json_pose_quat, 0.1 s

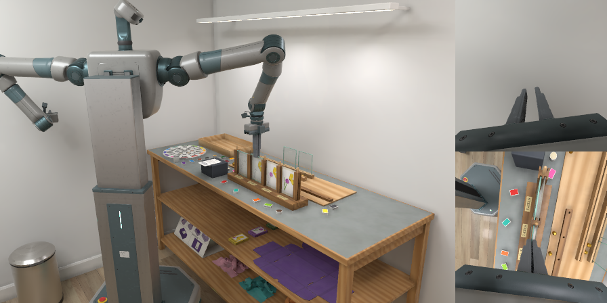R 222 -576 182, -1 0 -100, 70 -71 0, 2. L 361 652 360, 87 50 4, 50 -87 -1, 22. Base. Camera -1623 -722 774, 94 15 -30, 15 -99 -2
{"right": {"position": [0.222, -0.576, 0.182], "rotation": [0.001, -0.925, -0.381, 0.004], "gripper": 0.002}, "left": {"position": [0.361, 0.652, 0.360], "rotation": [0.187, -0.671, -0.176, -0.696], "gripper": 0.022}, "base": [0.000, 0.000, 0.000]}

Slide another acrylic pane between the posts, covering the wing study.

{"right": {"position": [0.222, -0.576, 0.183], "gripper": 0.026}, "left": {"position": [0.361, 0.651, 0.361]}}
